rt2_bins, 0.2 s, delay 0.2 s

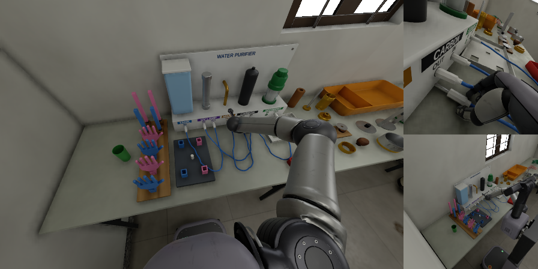R 564 -346 12, 44 -6 -90, -15 -99 0, 11, tips 13 24 104, 12 58 105, 5 36 62, -9 33 55. Base. Head -11 53. Camera 122 -17 621, 59 -11 -80, -19 -98 0

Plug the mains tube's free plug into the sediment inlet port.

0 128 128 128 128 128 128 206 128 128 128 129 125 128 128 128 128 128 128 128 128 128 128 128 128
